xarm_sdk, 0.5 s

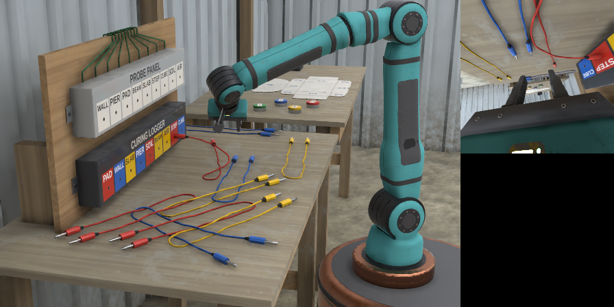R 585 9 127, -5 -70 -71, 100 -8 1, 44. Camera 594 1914 637, -1 -95 -30, -100 1 -1
arm.set_servo_cartesian([584.9, 9.0, 126.9, 179.1, 44.7, 84.7])
arm.set_gripper_position(338)

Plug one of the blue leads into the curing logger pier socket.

arm.set_servo_cartesian([579.2, 13.6, 127.1, 179.9, 44.1, 79.5])
